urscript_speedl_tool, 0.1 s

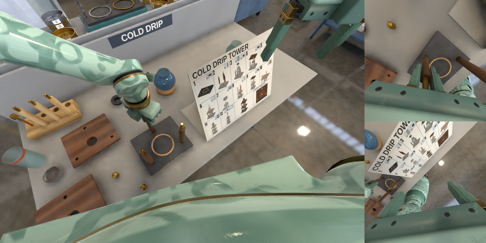R 234 193 262, 0 100 0, 100 0 7, 110. L -122 452 240, 1 100 1, 87 0 -50, 21. Base. Camera 1293, 0 89 46, 100 0 0

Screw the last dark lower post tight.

speedl(in_tool([0.000, 0.000, 0.000, 0.00, 0.00, 0.00]), a=5) # right
rq_move(0) # right
speedl(in_tool([0.000, 0.000, 0.000, 0.01, 0.00, -0.44]), a=5) # left
rq_move(183) # left
set_base([0.000, 0.000, 0.00])
